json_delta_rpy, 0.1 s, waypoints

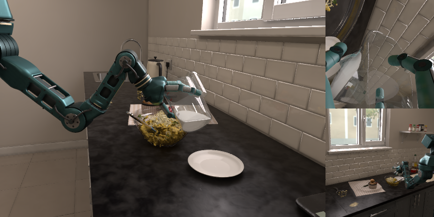R 352 -589 190, 50 -84 -22, 10 -20 97, 98, tips 0 -74 152, 23 13 150, -62 36 152. Camera -404 -868 385, 86 43 -28, 46 -89 3

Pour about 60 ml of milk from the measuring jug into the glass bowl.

{"arm": {"position": {"x": 2.6, "y": 3.6, "z": 6.0}, "rotation": {"roll": -4.0, "pitch": 3.2, "yaw": -0.1}, "grip": 0.56, "thumb": {"thumb_x": -2.0, "thumb_y": 25.1, "thumb_z": 3.0}, "index": {"index_x": 0.8, "index_y": -0.1, "index_z": 0.0}, "middle": {"middle_x": 43.0, "middle_y": -13.0, "middle_z": -2.0}}}
